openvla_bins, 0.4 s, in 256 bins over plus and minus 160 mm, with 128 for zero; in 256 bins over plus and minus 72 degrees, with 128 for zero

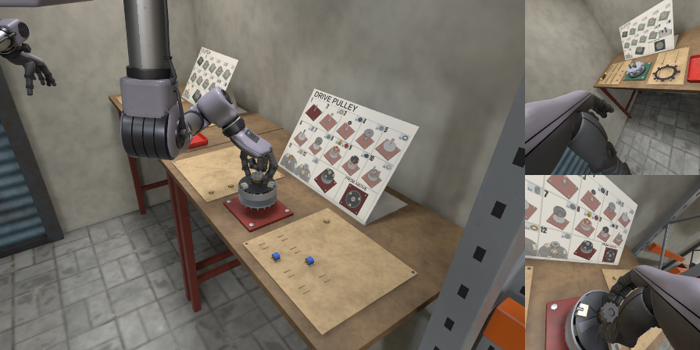R -13 -6 956, -1 87 50, 97 12 -19, 39, tips 15 19 124, 23 74 125, 5 74 125, -11 40 66, -27 38 60. L -777 -308 1191, 0 87 50, -6 50 -86, 96, tips 15 12 123, 26 -105 124, 5 -106 125, -16 -106 122, -40 -102 103. Base. Camera 594, 0 -87 -50

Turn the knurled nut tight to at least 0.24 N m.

127 128 128 128 55 86 104 128 128 128 128 128 128 128 128 128 128 128 128 128 128 128 128 128 128 128 128 128 255 128 128 128 128 128 128 128 128 128 128 128 128 128 128 128 128 128 128
